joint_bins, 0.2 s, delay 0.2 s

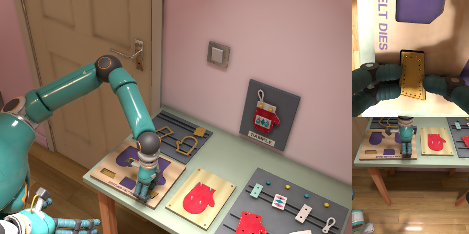R joints 85 70 0 128 110 -82 96, 406 -101 287, 26 76 -60, 96 -28 6, 126, tips 0 -75 146, 12 74 147, -12 74 147. L joints -38 145 61 101 -67 65 125, 498 225 11, 0 -2 -100, 24 97 -2, 21, tips 0 21 130, 12 -16 130, -12 -17 131. Torso joints 346. Base. Camera 755 -579 1053, -16 75 -64, 97 25 4

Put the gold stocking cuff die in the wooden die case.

128 128 128 128 128 128 128 255 128 128 128 128 128 128 128 128 128 128 128 128 128 128 128 128 55 128 129 128 128 125 128 128 125 128 128 128 128 128
